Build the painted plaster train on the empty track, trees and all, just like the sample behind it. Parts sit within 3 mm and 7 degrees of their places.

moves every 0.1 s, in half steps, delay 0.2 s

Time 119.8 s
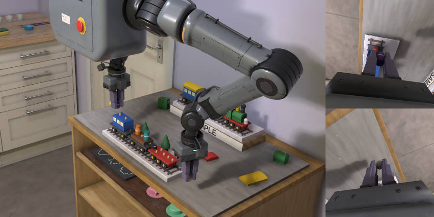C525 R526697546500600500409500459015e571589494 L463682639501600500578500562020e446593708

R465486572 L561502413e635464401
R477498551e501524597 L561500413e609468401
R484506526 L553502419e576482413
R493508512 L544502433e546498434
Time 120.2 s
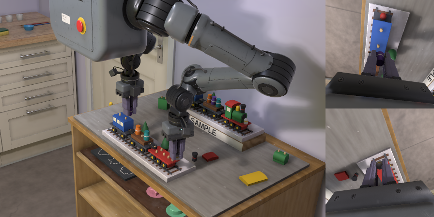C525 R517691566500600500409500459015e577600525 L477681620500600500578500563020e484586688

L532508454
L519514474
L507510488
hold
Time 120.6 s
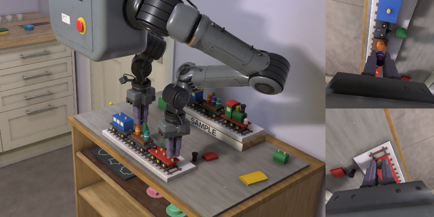C525 R515692569500600500409500459015e576602533 L487681605500600500578500563020e496585673

L502500501
hold
L500502500
R500504500 L502512501
R500510500 L502522501
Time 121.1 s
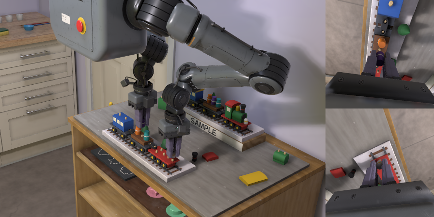C525 R515692569500600500409500459015e576602532 L488683604500600500578500563020e496586671

R500512500 L499526502
R500512500 L500526500
R500514500 L501522498
R500514500 L503516497
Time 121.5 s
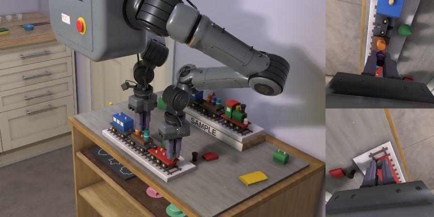C525 R515694569500600500409500459015e576603532 L488687604500600500578500563020e495589671

L501514496
R500502500 L500514500
L499512502
L500512500
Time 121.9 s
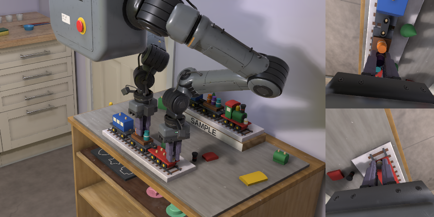C525 R515696569500600500409500459016e575604531 L488691603500600500578500563020e494592670

hold
hold
R500500500
hold
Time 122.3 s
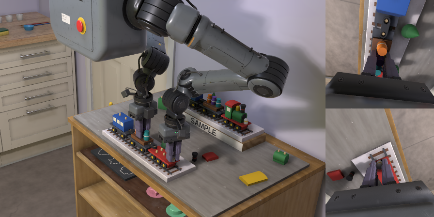C525 R515696569500600500409500459015e575604531 L488693604500600500578500563020e494593670

hold
hold
R500500500500500500510 L500502500500500500510
R500500500500500500509 L500502500500500500509
hold
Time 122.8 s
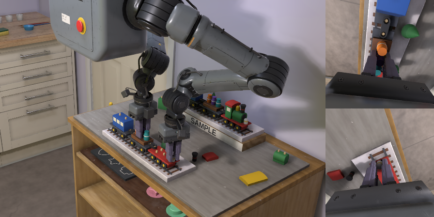C525 R515696570500600500409500459015e575604531 L488693604500600500578500563020e494593670

hold
hold
hold
hold
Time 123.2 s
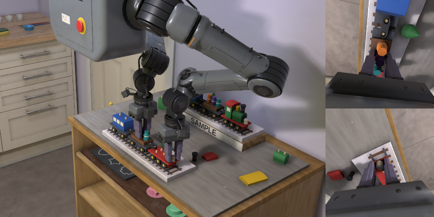C525 R515696570500600500409500459024e575604531 L488693604500600500578500563029e494593670

R500490500 L500490500
R500478500 L500474500
R500468500 L500456500
R500462500500500500527e512478523 L500444500
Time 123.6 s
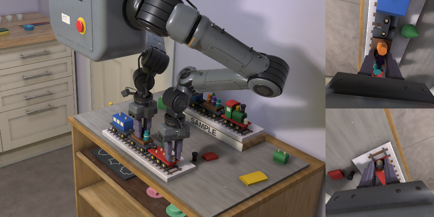C525 R515695569500600500409500460024e576603531 L488692603500600500578500563029e494593670

R509472502e512474517 L499456504
R521488506500498500500 L498478509
R542498511500494500500 L490492525
R567500519500492500500 L482498547
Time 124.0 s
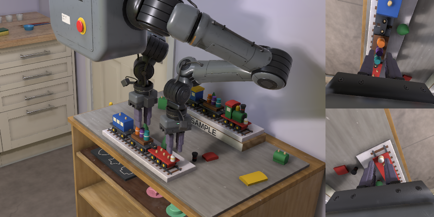C525 R516688570500600500409500459024e578599534 L488682604500600500578500562029e496587672

R591504528500490500500 L472498575
R605508529500488500500 L460498597e434474591
R614508531500486500500 L457500610e414468600
R614510531500486500500 L456502611e392470601
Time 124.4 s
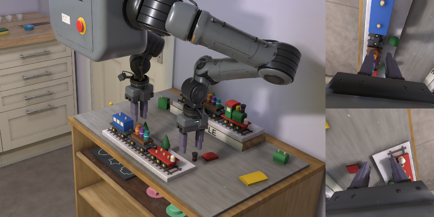C525 R533689574500600500412500453051e580592526 L483681617500600500578500563029e490584682

R616510532500486500500 L455508613e375470594
R614510531500486500500 L455516613e362474581
R614510531501486498500 L456528611e355482565
R613512530500486500500 L457536610e337498551
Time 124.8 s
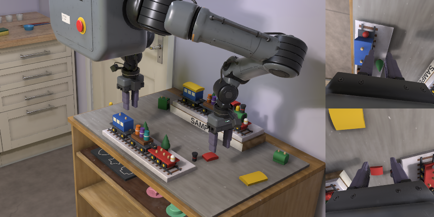C525 R559691581500600500417500444051e581586521 L473682642500600500578500563029e467577704

R614510531500486500500 L457540610e321520530
R613510532501486498500 L455542613e323530506
R614510531501486498500 L454542614e350518491
R614510531498486499500 L454540614
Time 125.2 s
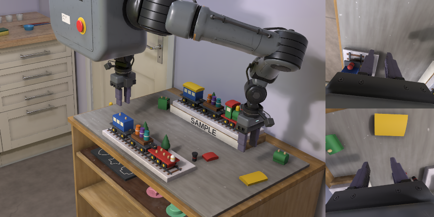C525 R584693588499600500424500435051e583583525 L464691667500600500578500563029e431577715

R604510528498488499500 L456540614e420498484
R591508525501490498500 L455542613
R567508516501492498500 L458538602
R541508510 L465532590
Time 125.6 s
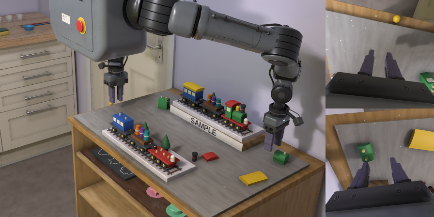C525 R608696594499600500431499428051e583584537 L454700693500600500578500563029e405579713

R519506505 L475524565
R506502499 L486514540
L493506518
L498502506500500500500
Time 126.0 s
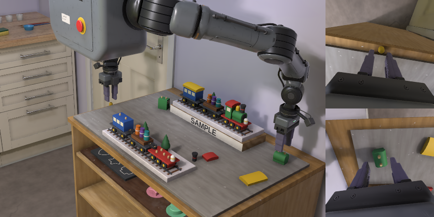C525 R616697596500600500433500426051e582586545 L447706710500600500578500562029e399579712

hold
L500500500
hold
R500516500500498500500
R499538502
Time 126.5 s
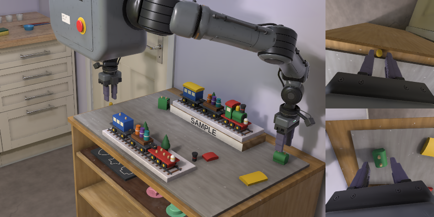C525 R616697596500600500433500426051e582585545 L447707712500600500578500562029e399579712

R496550502500498500500
R499548502
R500534500
R500520500500500500480
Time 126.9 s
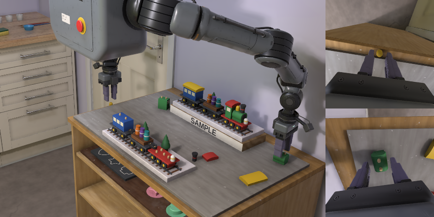C525 R616704596500600500434500425051e581590548 L447707712500600500578500562029e399579712

R503510500
hold
hold
hold
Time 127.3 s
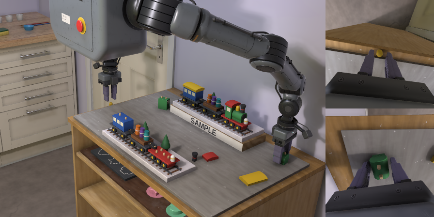C525 R616709596500600500434500425051e579594551 L447707712500600500578500562029e399579712

hold
R500498500
R500490500500500500493
R500478500e510478490
R491478498500492500500
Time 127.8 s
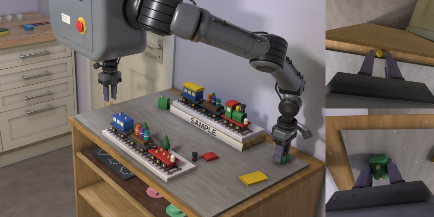C525 R616709596500600500434500425037e579594551 L447707712500600500578500562029e399579712

R478484495500482500500
R454486491500466500500
R433484487500448500500
R416482483500430500500
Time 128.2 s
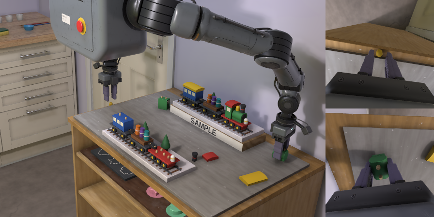C525 R613705596500600500439500421037e581589547 L447707712500600500578500562029e399579712

R401480479499420502500
R394478478499416502500e508464471
R393478480500414500500e506468479
R393478480502414501500
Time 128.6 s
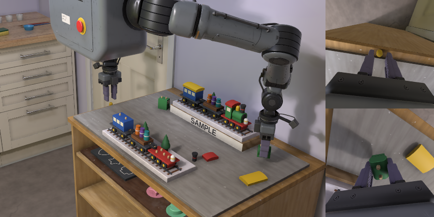C525 R595701592500600500485500401037e584583538 L447707712500600500578500562029e399579712

R394478478500416503500e501494480
R396478480499416502500
R394480478499416502500e500502500
R393478480500414500500e497512503
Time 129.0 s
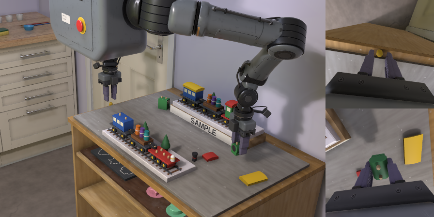C525 R572696588500600500549500413037e585578533 L447707712500600500578500562029e399579712

R396478480500414500500
R396478480500416500500
R396480480499416502500
R394480478499416502500e492528548
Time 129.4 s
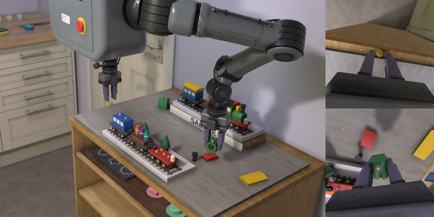C525 R548691583500600500592500462037e584579534 L447707712500600500578500562029e399579712

R396480480500416500500e486534561 L500500500
R404486481500422500500
R417494484500434500500
R439506486499452502500
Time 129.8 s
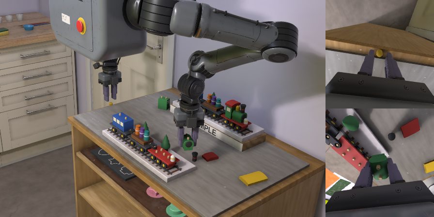C525 R524686579500600500597500526037e583584546 L447707712500600500578500562029e399579712

R462514493499470502500
R484510497500486500500
hold
hold
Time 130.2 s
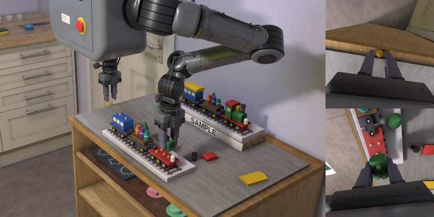C525 R510687576500600500579500561037e578590559 L447707712500600500578500562029e399579712

R500500500
L500502500
R499510502 L500518500
R500522503 L503536500
R500522500 L501534498
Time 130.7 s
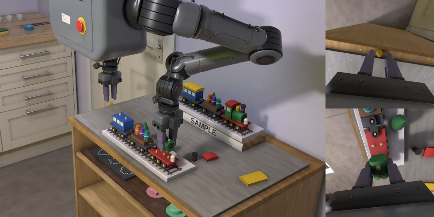C525 R510688576500600500578500562037e577591560 L447707712500600500578500562029e399579712

R501518498e497520482 L500520500
R500514500e499522476 L500510500
R501514498e498520477
R500512500e497514485
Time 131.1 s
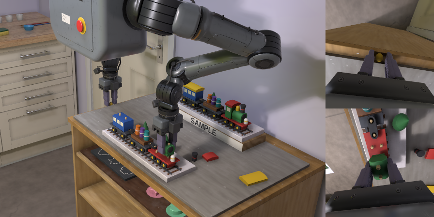C525 R510692576500600500578500562037e577594558 L447713712500600500578500562029e403583712

R500512500
R502508501
L500500500
R500502500
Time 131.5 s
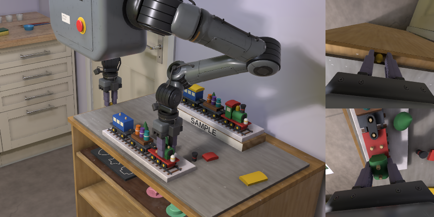C525 R510695576500600500578500562037e576597554 L447714712500600500578500562029e403583712

hold
R500500500
hold
hold
hold
R500500500500500500510 L500500500500500500483
R500500500500500500509
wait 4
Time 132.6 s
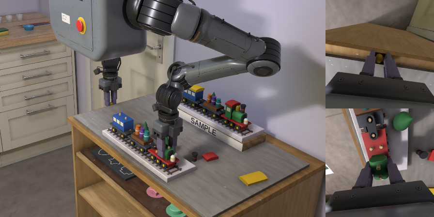C525 R510695576500600500578500562037e576598554 L447714712500600500578500562017e403583712

hold
R500494500 L500492500500500500495
R500482500 L500480500
R500466500 L500472500
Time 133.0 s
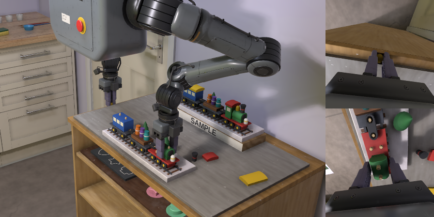C525 R510695576500600500578500562046e576598554 L447714712500600500578500562016e403583712

R500450500 L501468498
R501452498 L507472485
R503468500500500500518 L516480467
R515480497498508499500 L528482443
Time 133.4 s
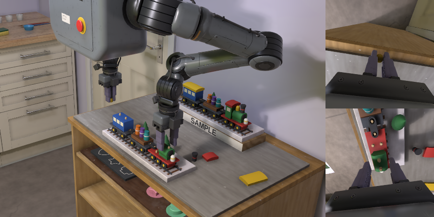C525 R510686576500600500578500562046e577594556 L447707711500600500578500563016e400580712

R532486495498522499500 L536478421
R556492491500538500500 L544474404e535508508
R578498489500552500500 L549472398e551510510
R597510486500564500500 L550472397
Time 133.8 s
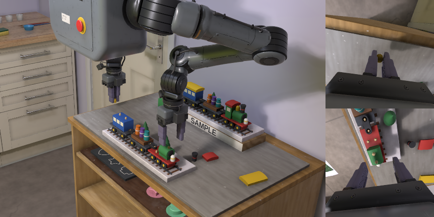C525 R515682575500600500585500553064e580589554 L454702697500600500578500563016e401580712

R604528486500570500500 L548472397
R606540483500572500500 L546472396
R609542486501574498500 L548470397e602526498
R611540484501572498500 L549470395
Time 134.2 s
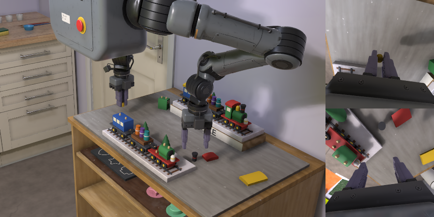C525 R536686572500600499600500505064e583582528 L464696673500600500578500562016e414584714

R609540483500572500500e492490452 L550470397
R608540485500572500500 L548472397
R608540487501572498500 L548472397e644512452
R597536486501568498500 L549472395e659488438
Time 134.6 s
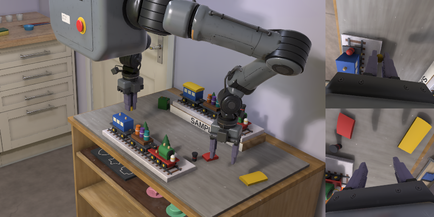C525 R561696568500600499587500450064e581581513 L475689650500600500578500562016e438590711

R587530485500558500500 L550472397e663462423
R566524492500544500500 L548478397e645464407
R541516494501528498500 L548484397e626464396
R520508498501514498500 L546488396e597482396
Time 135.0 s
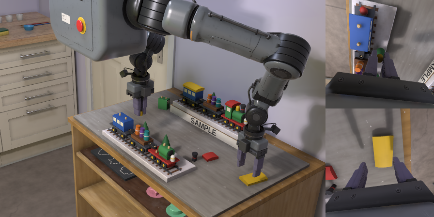C525 R582703565499600500554500416064e580582511 L486683627500600500578500562016e472588697

L549492395500500500500e581486393
L547496394e571484387
L549500395e552498395
L545502403e534508407
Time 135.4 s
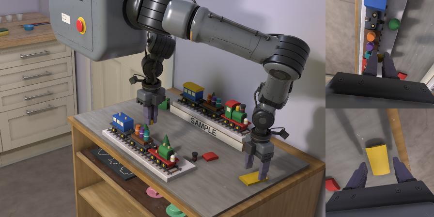C525 R585705565500600500545500411064e580583511 L496681604500600500578500563016e495583674

L538502415
L528504437e511518442
L519512461e502524466
L511512480e498518483
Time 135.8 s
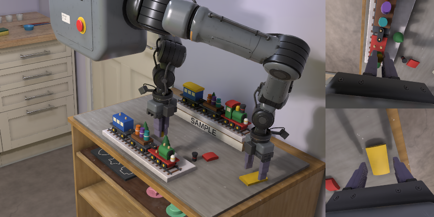C525 R585705565500600500545500411064e580583511 L505681583500600500578500562016e504584652

hold
hold
hold
R500502500 L500502500
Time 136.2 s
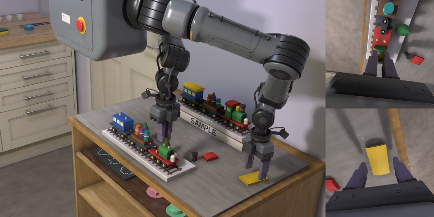C525 R585705565500600500545500411064e580583511 L507683579500600500578500562016e504587647

R499508502 L501506498
R495516503 L501510498
R495520503 L500512500
R499522502 L502512501
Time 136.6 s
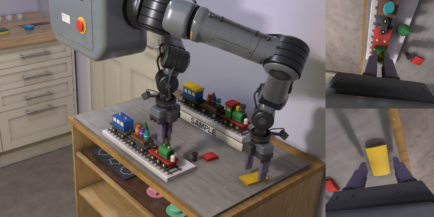C525 R585706565500600500545500411064e580584512 L507684579500600500578500562016e504588647

R502520501 L502512501
R500514500 L500512500
R500506500 L500508500
hold
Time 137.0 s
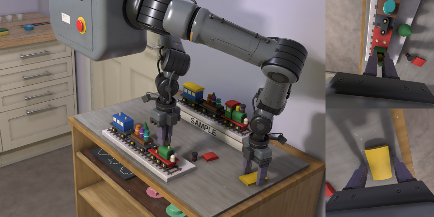C525 R585711565500600500545500411064e579587514 L508687579500600500578500562016e504589646

hold
R500500500500500500479 L500502500500500500510
L500502500500500500509
hold
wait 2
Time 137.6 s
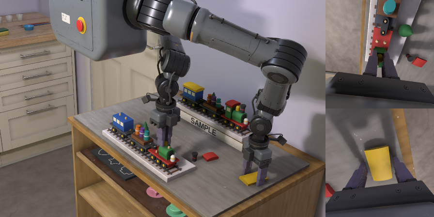C525 R585711565500600500545500411064e579587514 L508687579500600500578500562020e504589646

hold
hold
hold
L500498500
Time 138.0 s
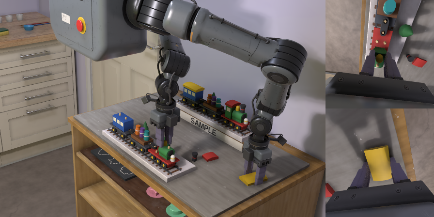C525 R585711565500600500545500411050e579587514 L507688579500600500578500562025e504590646

R500500500500500500493 L500486500
R500498500 L500472500
R500488500 L500464500
R499478502 L500464503500500500533
R491478505500502500500 L500478513500502500500
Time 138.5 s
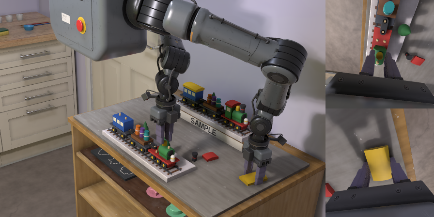C525 R585711565500600500545500411049e579587514 L507683579500600500578500562025e504588647

R474482513500508500500 L500492528500508500500
R450478526500516500500 L499502558500516500500
R428474537499524502500 L500506585500522500500e482480576
R410470551499530502500 L500510608500528500500e474472589
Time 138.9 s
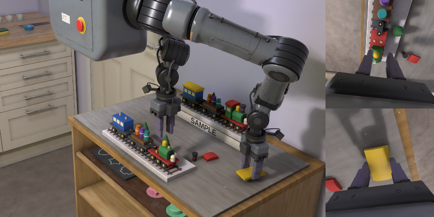C525 R581706567500600500541500409049e580585512 L508679584500600500581500559042e504585651

R399464555500534500500 L499512618500532500500
R395462556500534500500e506514556 L498514622500532500500
R395464554499536502500e504518571 L500516621500532500500
R395464556500536500500e501522581 L500516624500532500500
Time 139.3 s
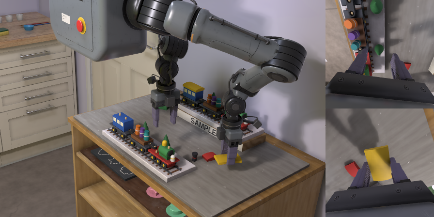C525 R560698578500600500519500402049e580588518 L508682608500600500592500540058e498580670

R395464556500536500500 L498516622500532500500
R395462556499536502500e489518612 L500514621500532500500
R393464555499536502500e486492638 L500514621500534500500
R395468556500536500500e478468657 L500514624500534500500e426494559
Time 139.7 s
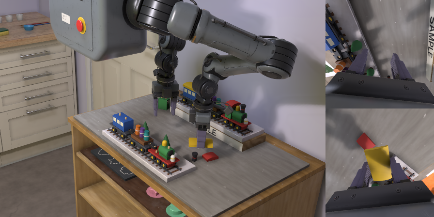C525 R537690591500600501492501400049e581592535 L508685636500600500599500516058e486574689

R396474555500536500500e459466658 L500516624500532500500e414516559
R395480554499538502500e441470648 L498516622500532500500e418518547
R395482554499538502500e427476634 L500514621500534500500e430512536
R395486556500536500500e416478622 L500514621500534500500e442508527
